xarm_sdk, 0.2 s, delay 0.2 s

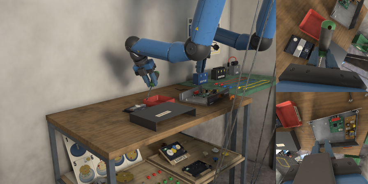R 476 -169 170, 0 22 -98, 10 -97 -22, 20. L 492 181 153, 0 -48 -88, -89 -39 21, 26. Base. Camera -465 1035 427, 76 -61 -24, -63 -77 -4
right.set_servo_cartesian([476.1, -169.4, 170.3, -167.6, -1.2, 5.9])
right.set_gripper_position(180)
left.set_servo_cartesian([492.0, 181.2, 152.6, 166.5, -25.4, -60.4])
left.set_gripper_position(237)
base.move(0.0, 0.0, 0.0)

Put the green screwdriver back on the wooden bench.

right.set_servo_cartesian([471.2, -198.6, 142.0, -179.1, -0.1, 8.5])
left.set_servo_cartesian([493.6, 280.5, 147.0, 167.4, -14.7, -48.4])
left.set_gripper_position(5)
